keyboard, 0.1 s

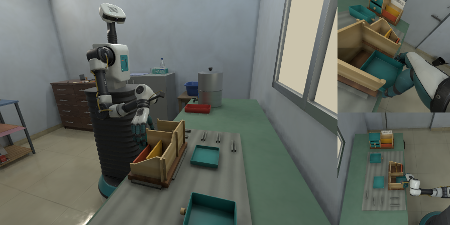R -110 344 673, 21 97 -9, -31 -2 -95, 96, tips 16 -11 123, 22 106 123, 3 102 126, -14 101 121, -27 98 106. Base. Camera 411, -2 32 95, 100 5 0

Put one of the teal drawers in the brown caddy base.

> x11
